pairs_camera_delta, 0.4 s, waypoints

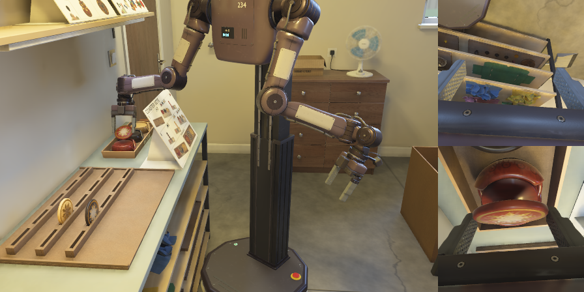R -458 -74 1820, -2 100 1, 99 2 -10, 86. L 402 148 1300, -43 86 28, 12 37 -92, 110. Base. Camera 696, -2 -93 -37

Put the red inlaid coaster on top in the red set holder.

R: position x=-2 y=+33 z=-9 grip=-10 | L: position x=+0 y=+0 z=+0 | base forward=+0 left=+0 turn_left=+0.0
